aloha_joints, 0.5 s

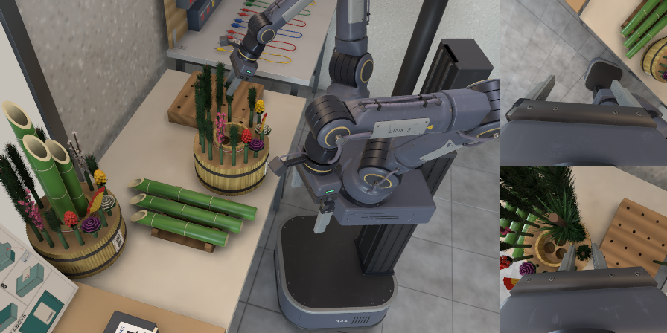R joints -42 12 -36 121 -24 27 12, 445 -183 273, 43 8 -90, 18 -98 0, 29. L joints -23 -15 -31 95 -28 92 5, 296 404 433, 3 1 -100, 26 -97 0, 110. Torso joints 526. Base. Camera 465 936 1142, -6 -67 -74, -100 5 3
[-0.408, -0.257, -0.547, 1.657, -0.484, 1.614, 0.081, 1.00, -0.728, 0.201, -0.625, 2.121, -0.410, 0.467, 0.213, 0.27, 0.526, 0.000, 0.000, 0.000]

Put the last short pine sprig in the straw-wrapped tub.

[-0.408, -0.257, -0.547, 1.657, -0.484, 1.614, 0.081, 1.00, -0.724, 0.204, -0.623, 2.118, -0.406, 0.467, 0.209, 0.40, 0.526, 0.000, 0.000, 0.000]
